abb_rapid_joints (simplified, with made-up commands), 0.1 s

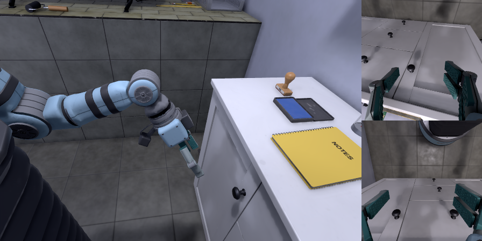R joints 33 0 80 0 -113 0, 454 -212 788, 0 0 -100, 0 100 0, 120. L joints 13 10 98 20 -79 6, 480 218 767, 50 -18 -84, -1 98 -22, 90. Torso joints 313. Camera 372 -77 1170, 16 73 -66, 99 -15 7
T_ROB_R: MoveAbsJ [33.0,-0.1,80.1,-0.1,-113.0,0.0], v10, fine, tool0;
T_ROB_R: g_MoveTo 119.9;
T_ROB_L: MoveAbsJ [12.5,9.8,97.7,20.3,-79.3,6.1], v10, fine, tool0;
T_ROB_L: g_MoveTo 90.0;
Set_torso [312.9];

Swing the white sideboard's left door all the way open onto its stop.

T_ROB_R: MoveAbsJ [33.1,0.0,79.9,0.0,-113.0,0.0], v10, fine, tool0;
T_ROB_L: MoveAbsJ [16.6,4.5,83.8,16.9,-65.0,2.5], v600, fine, tool0;
